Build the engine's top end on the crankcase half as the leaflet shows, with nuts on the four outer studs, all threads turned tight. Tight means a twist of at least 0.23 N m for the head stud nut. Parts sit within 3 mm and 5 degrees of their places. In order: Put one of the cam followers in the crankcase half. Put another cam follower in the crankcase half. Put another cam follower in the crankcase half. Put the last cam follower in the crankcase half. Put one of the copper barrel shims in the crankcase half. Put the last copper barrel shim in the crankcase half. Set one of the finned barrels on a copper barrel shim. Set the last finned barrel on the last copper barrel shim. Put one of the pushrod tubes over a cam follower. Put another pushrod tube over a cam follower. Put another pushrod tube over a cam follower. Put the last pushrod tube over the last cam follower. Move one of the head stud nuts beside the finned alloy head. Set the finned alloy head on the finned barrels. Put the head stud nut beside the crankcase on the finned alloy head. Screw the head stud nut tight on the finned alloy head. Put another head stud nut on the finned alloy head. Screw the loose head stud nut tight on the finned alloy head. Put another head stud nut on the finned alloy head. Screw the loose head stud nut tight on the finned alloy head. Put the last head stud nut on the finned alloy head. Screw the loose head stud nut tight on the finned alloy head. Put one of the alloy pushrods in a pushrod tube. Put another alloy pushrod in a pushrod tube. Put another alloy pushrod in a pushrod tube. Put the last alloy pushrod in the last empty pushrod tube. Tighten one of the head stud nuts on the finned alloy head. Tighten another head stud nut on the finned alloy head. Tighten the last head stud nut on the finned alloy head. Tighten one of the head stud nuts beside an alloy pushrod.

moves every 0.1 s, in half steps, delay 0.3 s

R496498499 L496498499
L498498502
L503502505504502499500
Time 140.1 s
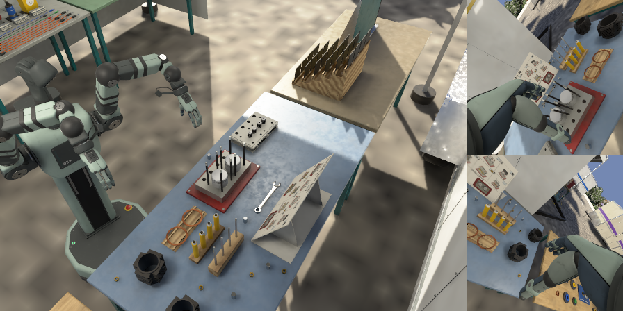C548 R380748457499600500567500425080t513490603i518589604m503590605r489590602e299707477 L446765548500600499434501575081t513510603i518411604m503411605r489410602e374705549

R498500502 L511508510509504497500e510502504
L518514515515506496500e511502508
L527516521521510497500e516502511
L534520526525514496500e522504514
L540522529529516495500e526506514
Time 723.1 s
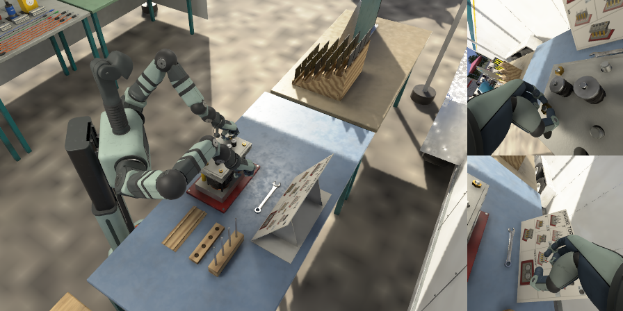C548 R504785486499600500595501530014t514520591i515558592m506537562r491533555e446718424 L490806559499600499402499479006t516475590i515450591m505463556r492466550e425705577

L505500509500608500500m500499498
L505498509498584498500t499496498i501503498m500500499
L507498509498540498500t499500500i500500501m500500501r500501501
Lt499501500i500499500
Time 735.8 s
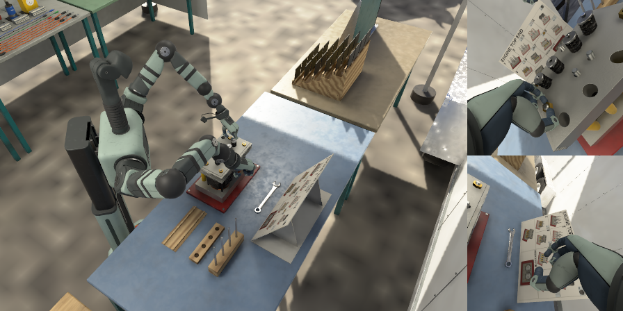C548 R504785487499600500595501530014t514520591i515558592m506537562r491533555e446718424 L490806560501600499427501568007t516475591i516450591m506463553r492465547e423712599

Lt499501499
Lt499502499i500497500
Li500497500
Lt499502499
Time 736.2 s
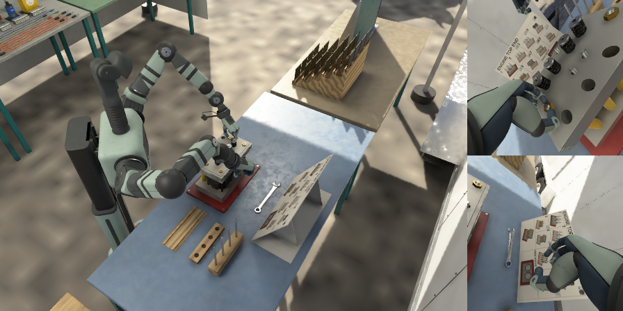C548 R504785487499600500595501530014t514520591i515558592m506537562r491533555e446718424 L490806560501600499429501570009t516477591i516448591m506463553r492466548e423713600

Lt499501500i500499500
hold
Lt500499500
Lt500498500
L498498500500498500500
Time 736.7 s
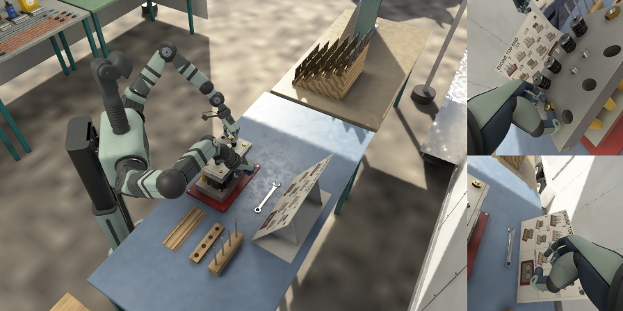C548 R504785487499600500595501530014t514520591i515558592m506537562r491533555e446718424 L491806560500600500428501570013t515479590i516445591m506463553r492466548e424713599

L498500500500462500500m500500501r500500501
L498500500500418500500
L496498499500398500500
L496496497500396500500
L496498497500396500500t501499500
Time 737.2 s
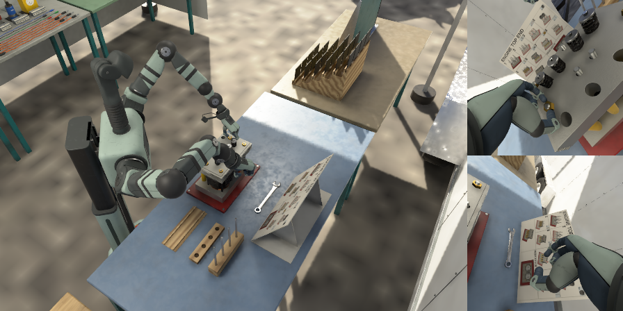C548 R504785487499600500595501530014t514520591i515558592m506537562r491533555e446718424 L491806560500600499411500545011t515478590i516445591m506463554r492466549e423710596

L498500498502394500500
L498500500502392500500
L498498502502392498500
L496498501502390500500
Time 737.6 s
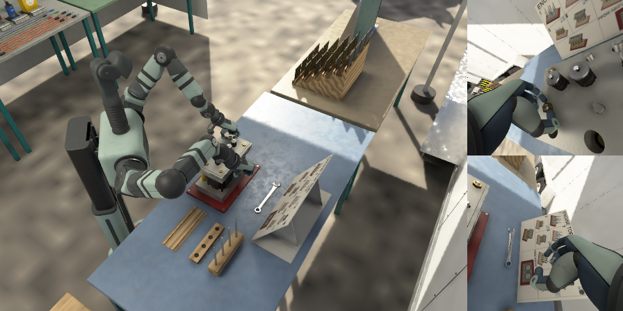C548 R504785487499600500595501530014t514520591i515558592m506537562r491533555e446718424 L490806560499600499405499468011t515477590i516445591m506463554r492466549e426705573

L496500501500390500500t499500500i499500500m500501502r500500502e544556440
L494502499500418500500t499500500i499503500m499501509r500500506e541552472
L494502499500464500500i500505500
Lr500500504
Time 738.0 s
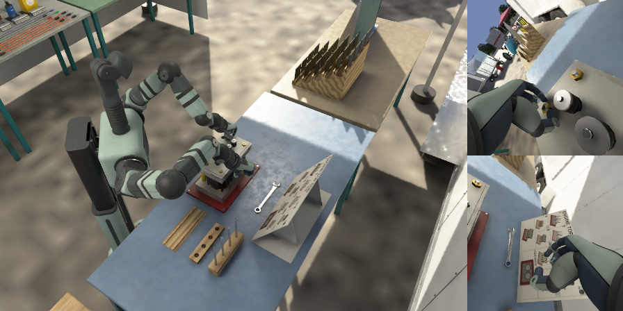C548 R504785486499600500595501530014t514520591i515558592m506537562r491533555e446718424 L490806560500600499460499408010t515477590i515445591m506463554r492466550e434713555

Lt500497499i500501499m500499501
Lt500494498i500503498m500500498r500500499
Lt501491497i501506496r500500497
Lt501492497i502508496m500500497
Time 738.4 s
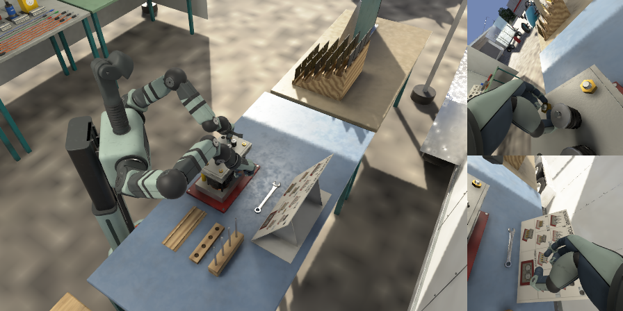C548 R504785487499600500595501530014t514520591i515558592m506537562r491533555e446718424 L490807560500600499476500403008t515477590i515448592m505464562r492466555e436716554

Lt501492497i502509496r500500498
L500498502500530500500m500500497r500500498
L501498504500574500500r500500498
L501498504500600500500m500500497r500500498
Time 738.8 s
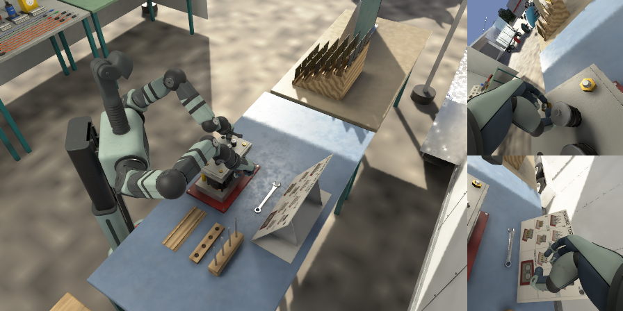C548 R504785487499600500595501530014t514520591i515558592m506537562r491533555e446718424 L490807560500600500475500403005t515473590i516448591m505464559r492466552e436716554

L502498502500608500500t502491496r500500498
L502498502500608500500
L502498502498606498500m501500498r500500498
L502500502498604498500e474502607
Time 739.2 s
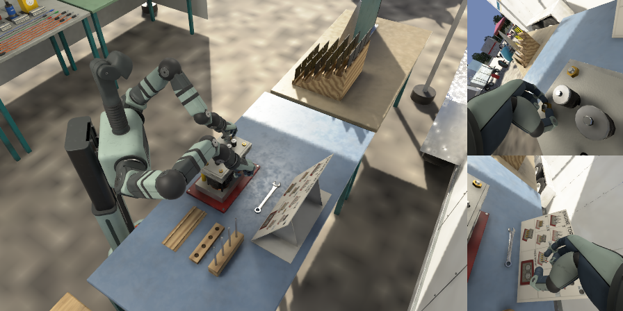C548 R504785487499600500595501530014t514520591i515558592m506537562r491533555e446718424 L490807560499600500420499440006t514474590i516449591m505464556r492466550e430708566

L504498501500604500500
L504498501500604500500m500499499r500499499
L504498501498606500500
L504498501498590498500t500494498i500504498
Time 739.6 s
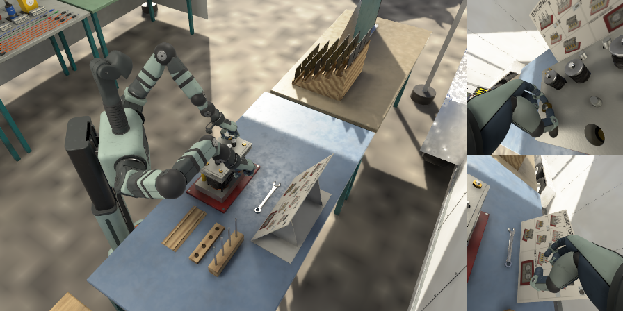C548 R504785487499600500595501530014t514520591i515558592m506537562r491533555e446718424 L490806560499600500401499516006t515475590i516450591m506464554r492466548e424707589

L504498501500546498500t499499500i500501500m500501501r500501500
L502498500500512500500t499500500i500499500r500501501
Lt498501499
Lt499501499i500498500
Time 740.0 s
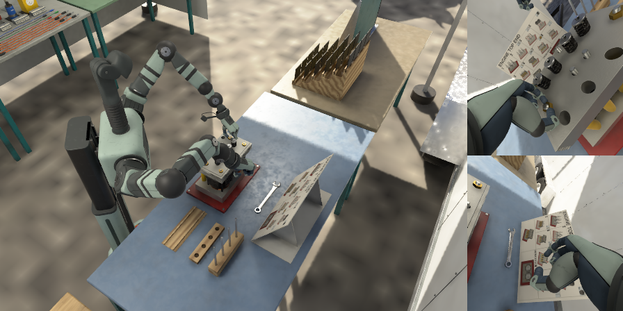C548 R504785487499600500595501530014t514520591i515558592m506537562r491533555e446718424 L490806560501600500428501569007t517476591i516450591m506463554r492465548e423713600

Lt499501500i500498500
L500500500t499502500i500497500
hold
L498500500500478500500
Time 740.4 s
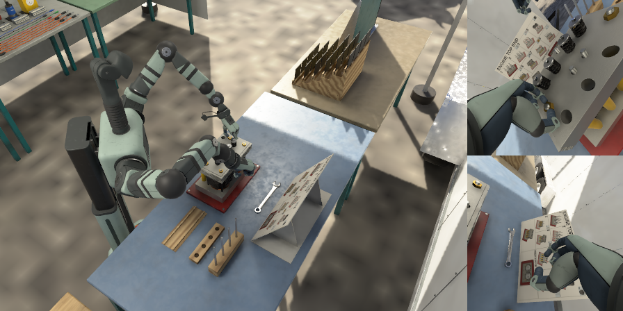C548 R504785487499600500595501530014t514520591i515558592m506537562r491533555e446718424 L490806560501600499428501570009t516477591i516448591m506464554r492466548e423713600

L496500501500434502500t499501499
L496498501500404502500
L496498499502396500500
L496500499502396500500t500499500i499499500m500500502r500500502e523482409
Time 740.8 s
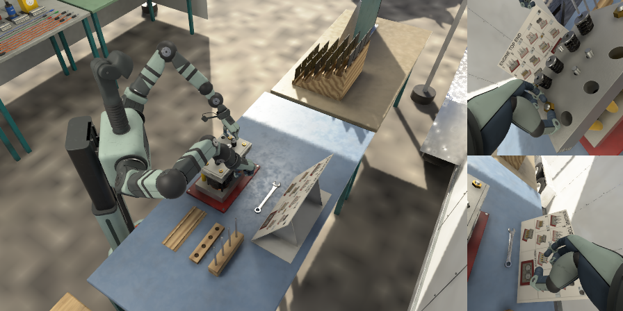C548 R504785487499600500595501530014t514520591i515558592m506537562r491533555e446718424 L491806560500600499414500551012t515479590i516446591m506464554r492466548e423711597

L496500499500396500500e530498406
L496500501500394500500t500498500i499499500m500500504r500500503
L498498502502392500500i500499500m500500504r500500504
L496500501502390500500i500499500m500500504
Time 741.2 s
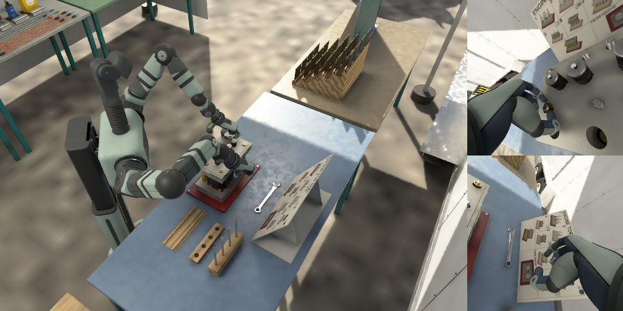C548 R504785487499600500595501530014t514520591i515558592m506537562r491533555e446718424 L490807560499600499403499475012t515479590i515445591m506464556r492466550e426706579

L494500499502390500500t500499500
L494500499500404500500t500500501i500502500m499499503r500500502
L494502499500446500500i500505500
Lt500501500
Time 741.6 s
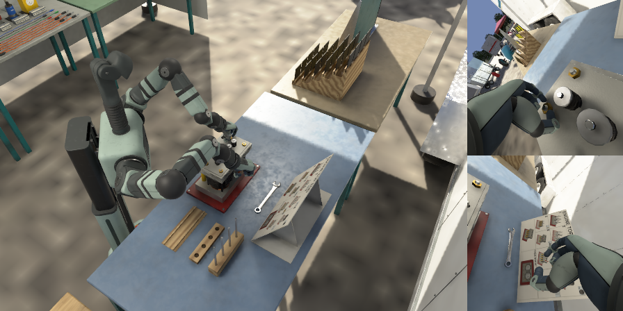C548 R504785487499600500595501530014t514520591i515558592m506537562r491533555e446718424 L490806560500600500453500412011t515478590i515444591m506464560r492466554e434712558

L495498503500498500500t500499500i499500500
L496498501t500496499i500502499m500500499
Lt501492497i501505497m500500497r500500498
Lt501489496i502509496
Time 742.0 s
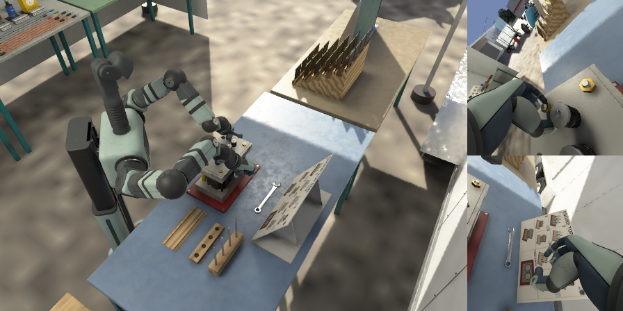C548 R504785487499600500595501530014t514520591i515558592m506537562r491533555e446718424 L490807560500600500475500403011t514478591i515447592m505463562r492466555e436716554

Lm500500497r500500497
L498500502500514500500m500500497
L500500502500556500500t501492497i501509496r500500498
L502500502500594500500m500500497r500500498
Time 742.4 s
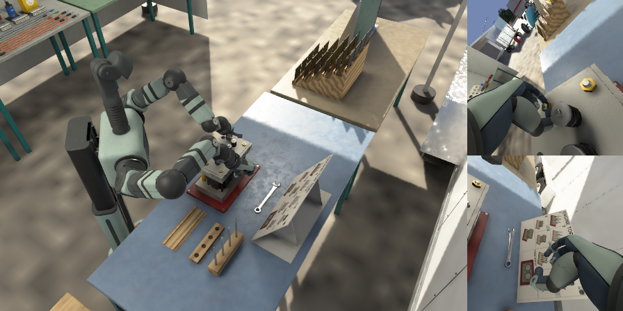C548 R504785487499600500595501530014t514520591i515558592m506537562r491533555e446718424 L490807560500600500475500403006t515474590i515448591m505463559r492466553e436716554

L502498502500608500500r500500498e471462578
L502498502500608500500
L502500502500604500500t501491496m501500498r500500498
L502500502500604500500
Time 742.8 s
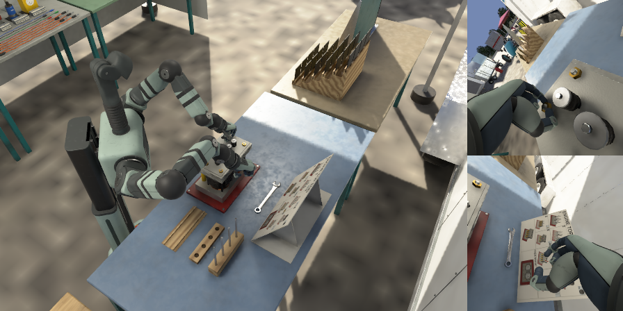C548 R504785487499600500595501530014t514520591i515558592m506537562r491533555e446718424 L490807560500600500424500434006t514474590i515448591m505463556r492466550e430708565

L502500502500604500500e476508597
L504500501500604500500m500499499r500499499
L504500501500606500500
L504498501498600500500t500492497i501505497
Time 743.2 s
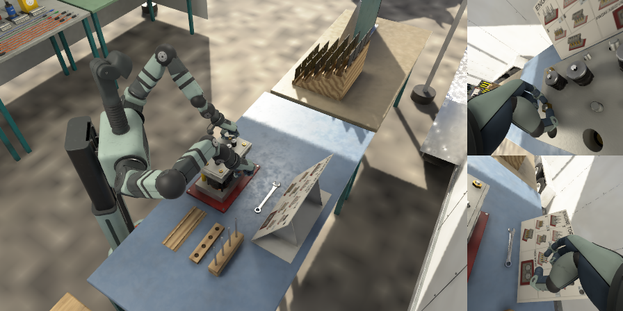C548 R504785487499600500595501530014t514520591i515558592m506537562r491533555e446718424 L490806560499600500400499509006t515475590i515449591m506463554r492466549e424707587

L504498501498564498500t500497499i500502499
Lt499500500i500499500m500501501r500501501
L502500500500504500500t499501500
Li500498500
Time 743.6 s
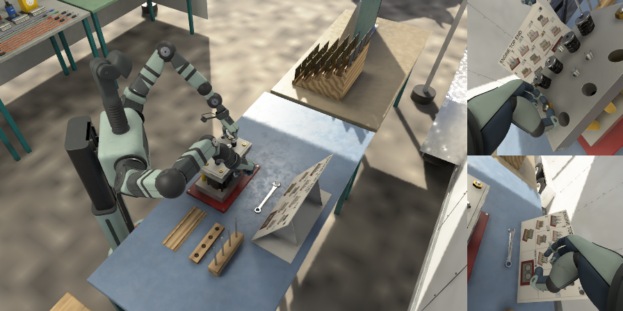C548 R504785487499600500595501530014t514520591i515558592m506537562r491533555e446718424 L490806559501600499427501569007t516475591i515450591m506462553r492465548e423713599

Lt499501499
Lt499502500i500497500
Lt498502499
L498498500502492502500
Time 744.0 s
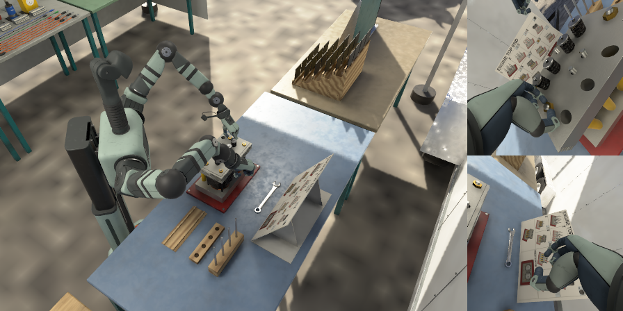C548 R504785487499600500595501530014t514520591i515558592m506537562r491533555e446718424 L490806559501600499429502570009t516477591i515448591m506463554r492466549e424713600

L498498500502452502500
L496500501500412502500
L494500499500396500500
L496498499500396500500e519478412
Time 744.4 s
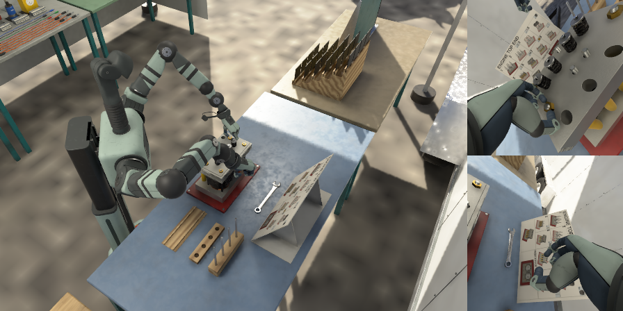C548 R504785487499600500595501530014t514520591i515558592m506537562r491533555e446718424 L491806560500600500418500558012t514479590i515446591m506463554r492466549e423711598

L498498500502396500500t501499500e527494409
L498500502502396500500
L498500502500394500500i499499500m500500504r500500503
L496500501502390500500t500499500m500500505r500500504
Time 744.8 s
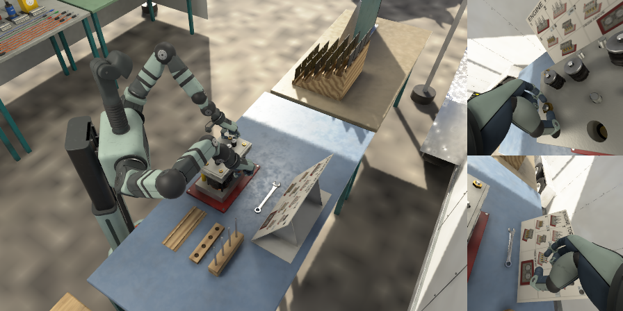C548 R504785487499600500595501530014t514520591i515558592m506537562r491533555e446718424 L490806560499600499401499483012t514479590i515446591m506463554r492466549e426706581

L494500501502388500500m500500505r500500504
L494500501502392500500t499500501i500500501m499500505r500500504
L494500499500428500500i500504501
L496500499500472500500
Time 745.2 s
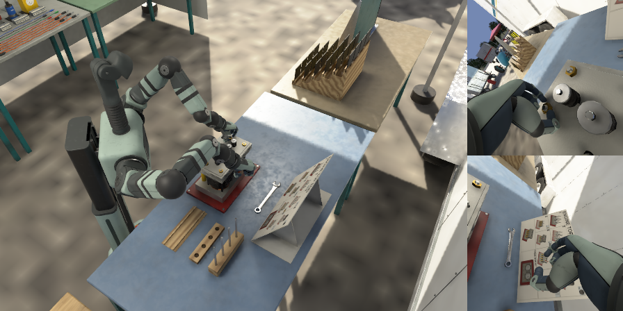C548 R504785487499600500595501530014t514520591i515558592m506537562r491533555e446718424 L490807560500600499446499416011t515478590i514445591m506463559r492466552e433711560

Lt500501500i501505500m500500501
Lt500498499i500502499
Lt501494498i501504497m500500499r500500499
Lt501490497i501507496m500500497r500500497
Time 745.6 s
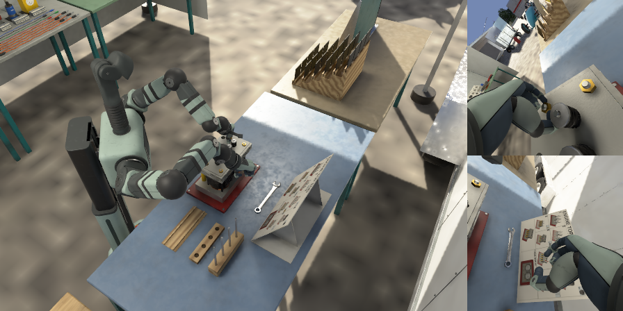C548 R504785487499600500595501530014t514520591i515558592m506537562r491533555e446718424 L490807560500600500476500403010t514478591i515448592m505464562r492466555e436716554

Lt501491496i502508495
L498498500500502500500t501492497i502509496m500500497
L500498502500538500500t501492497m500500497r500500498
L502498502500582500500r500500498
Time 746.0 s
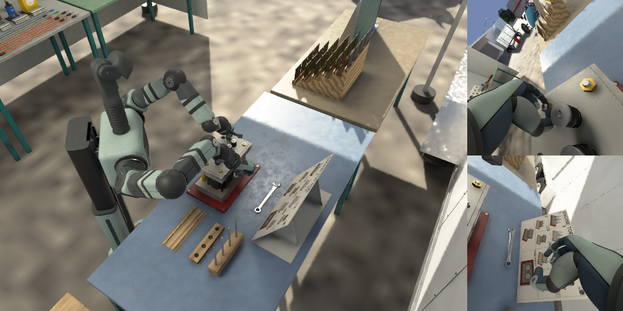C548 R504785487499600500595501530014t514520591i515558592m506537562r491533555e446718424 L490807560500600500475500403006t514474590i515448591m505464560r492466553e436716554

L500498502498604500500m500500497r500500498
L502500502498608500500r500500498e471466590
L502500502500608498500t502490496i501510495m500500498r500500498
L502500502500604498500
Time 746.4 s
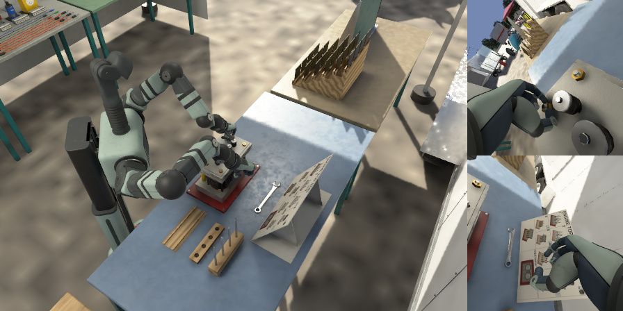C548 R504785487499600500595501530014t514520591i515558592m506537562r491533555e446718424 L490807560499600500431499428006t514474590i516449592m505464556r492466551e431709563

L502500502500602500500m500499498r500499498e473502599
L502500500500604500500
L504500501500606500500
L504500501500608500500i502508496r500499499
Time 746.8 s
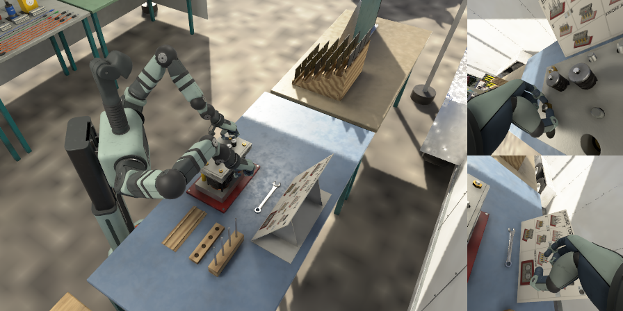C548 R504785487499600500595501530014t514520591i515558592m506537562r491533555e446718424 L490807560500600500400500500006t515475590i515450592m505463554r492466548e425706585

L504500501500580498500t500495498i501504498
L504500501498536500500t499500500i500499500r500500501
L502498500r500501501
Lt498501500i499498500
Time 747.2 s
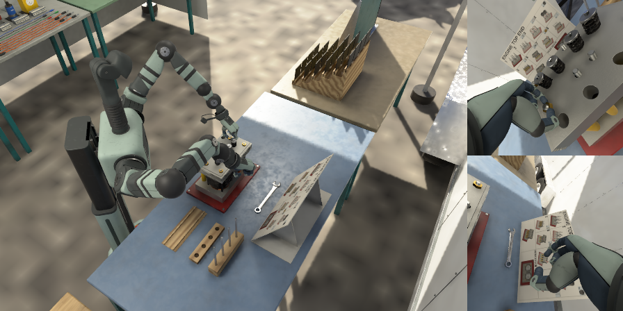C548 R504785487499600500595501530014t514520591i515558592m506537562r491533555e446718424 L490806559501600500426501567006t516475591i516450592m505463553r492464547e423713599

hold
L500500502502500500500t498502500i499498500
Lt499503500i500497500
L498500500t499503499
hold
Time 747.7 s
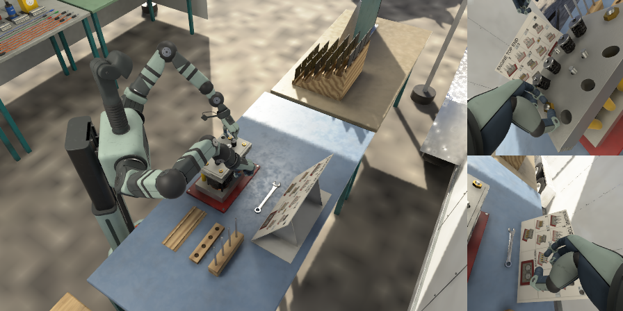C548 R504785487499600500595501530014t514520591i515558592m506537562r491533555e446718424 L490806559501600499428501570010t516477591i515448592m505463553r492465548e424713600

Lt500499499i500498500m500501502r500500501
Lt500497500m500500505r500501504
Lm500500505r500501505
Lm500500505r500501505
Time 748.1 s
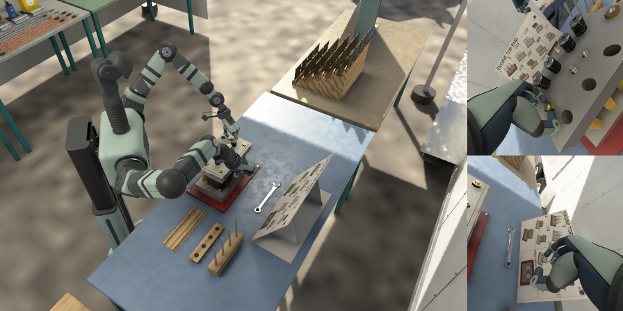C548 R504785487499600500595501530014t514520591i515558592m506537562r491533555e446718424 L491806559501600500429501570014t515481590i515445592m505463553r492465548e424713599

Lm500500504r500500503
hold
Li500499500m500500501
Lt499501500i499498500m500500501
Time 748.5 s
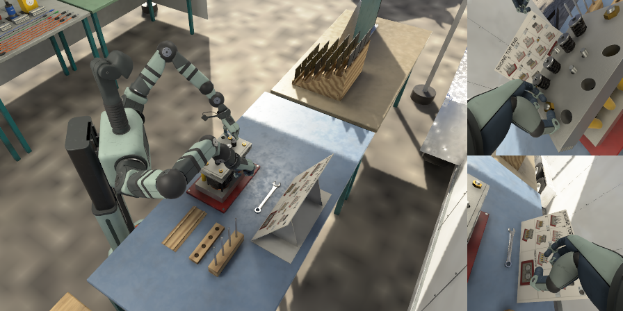C548 R504785487499600500595501530014t514520591i515558592m506537562r491533555e446718424 L490806560501600500428500570012t515478591i515444592m505463559r492467553e424713599

Lr500500501
Lt499502500m500500501
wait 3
L498500500500456500500
L496500501500410500500t500499500
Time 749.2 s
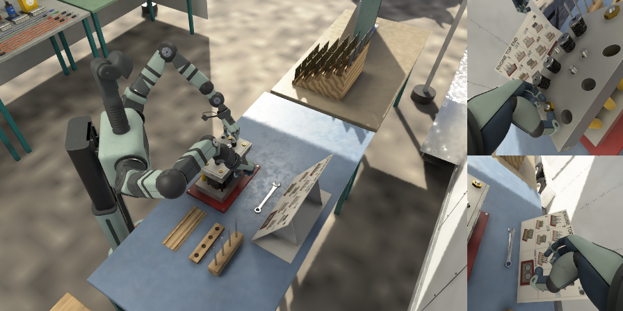C548 R504785487499600500595501530014t514520591i515558592m506537562r491533555e446718424 L491806560501600500428500570015t514480591i514442592m505463562r492466555e424713599

L494498499500396500500
L496498499500396500500i500499500
L498500500500396500500
L498500500500404500500t500498500i500502500
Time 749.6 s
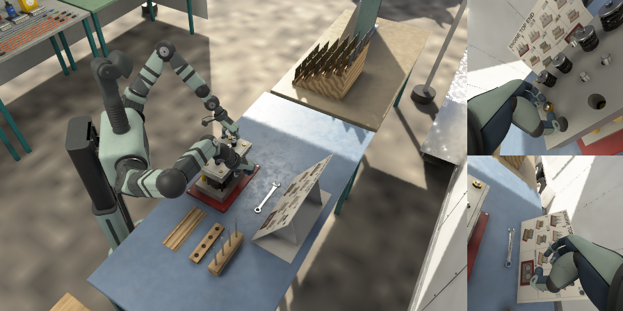C548 R504785487499600500595501530014t514520591i515558592m506537562r491533555e446718424 L490807560500600500403500524014t514480591i514442592m505463562r492466555e423708591

L498498500500440498500t501495500i501505500
L496498501500478498500
L495500503t500499500i500505500
Lt500502499i500505500
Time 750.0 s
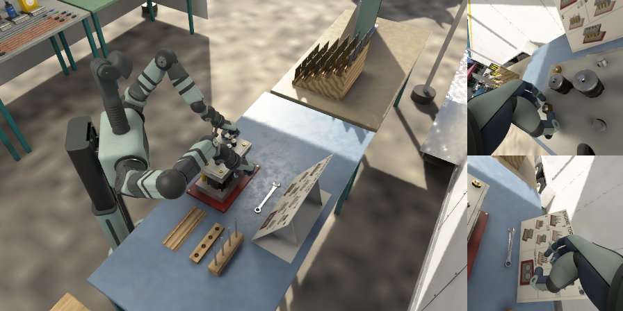C548 R504785486499600500595501530014t514520591i515558592m506537562r491533555e446718424 L490807560500600500408500460012t514478591i514443592m505463562r492466555e427705571

Li501505500
Li500503500
Lt501494499i501504498
Lt501487496i502509494m500500498r500500498
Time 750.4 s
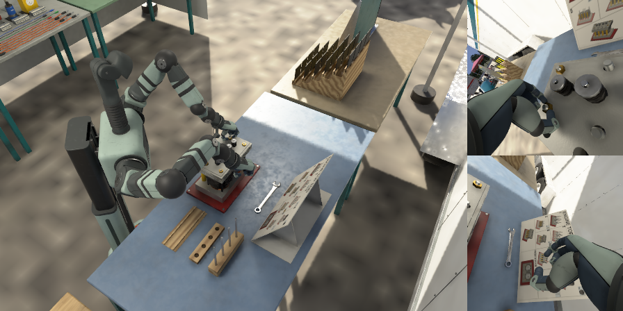C548 R504785487499600500595501530014t514520591i515558592m506537562r491533555e446718424 L490807560500600500409500458009t514478590i515449592m505463562r492466555e427706570

Lt502482492i503514490m500500497
Li503515490r500500497
Lt502483491i503517489m500500497
L498498502500504500500r500500498
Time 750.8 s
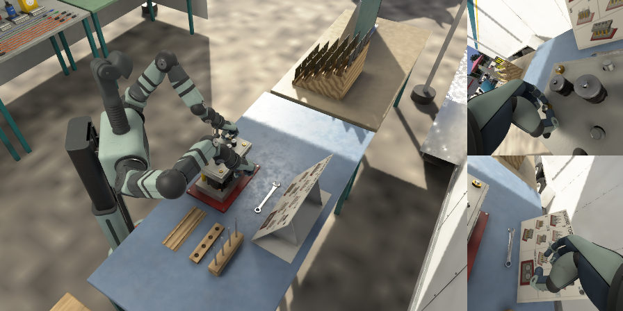C548 R504785487499600500595501530014t514520591i515558592m506537562r491533555e446718424 L490807560500600500409500458006t515475590i516450592m505463560r492466554e427706570

L498498502500518500500m500500497r500500498
L498500502500534500500r500500498
L500500502500542500500
L500500502500544500500t501483491m500500498r500500498
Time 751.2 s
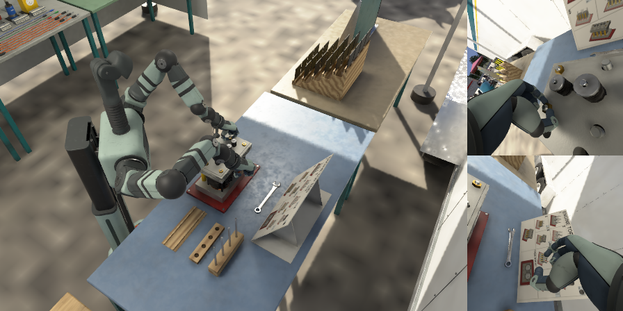C548 R504785487499600500595501530014t514520591i515558592m506537562r491533555e446718424 L490807560500600500407500464006t515475591i515450592m505463557r492466551e427705572

L500500502500544500500
L500500502500542500500
L500500502500542500500m500499498r500499499
L502500502500540500500
